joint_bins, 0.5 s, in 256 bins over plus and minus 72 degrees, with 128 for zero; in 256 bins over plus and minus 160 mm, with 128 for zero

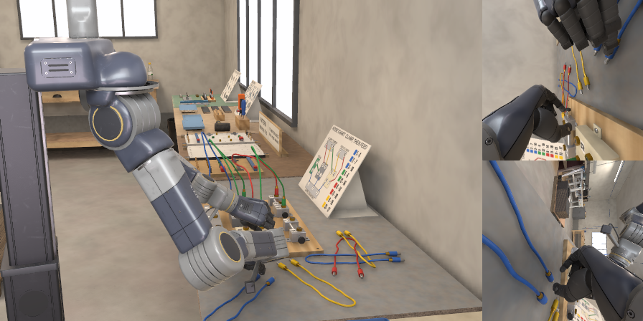R joints 43 37 -98 71 104 -43 -142, 431 40 888, 51 49 -70, -64 77 8, 13, tips 15 27 125, 15 67 125, 6 43 74, -10 41 66, -22 39 59. L joints 58 54 -125 97 -23 -46 38, 511 167 940, 58 41 -71, -63 77 -8, 14, tips 15 -26 124, 15 -67 125, 7 -43 74, -10 -40 66, -21 -39 59. Torso joints 741. Base. Camera -34 -1192 1524, 32 92 -25, 94 -33 -1

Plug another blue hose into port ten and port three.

121 123 133 115 134 127 115 9 127 135 128 128 123 128 128 128 128 128 128 128 128 128 128 128 128 128 128 128 128 128 38 128 128 128 128 128 128 128 128 128 128 128 128 128 128 128 128 128 128 128
